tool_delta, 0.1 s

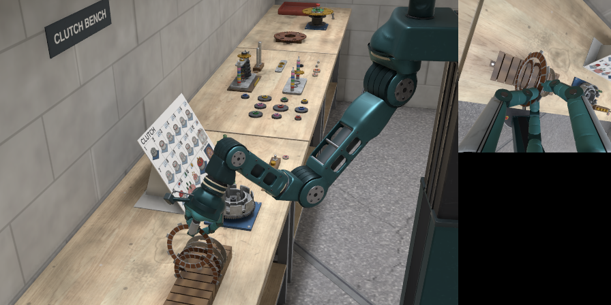R -98 826 1127, -28 91 31, 41 -18 89, 13, tips 0 -1 147, 19 11 153, -19 11 153. Base. Camera 1905, -1 47 88, 100 2 0

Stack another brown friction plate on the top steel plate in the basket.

R519535491519498506503t500520485i494498498m506498498 B500500500
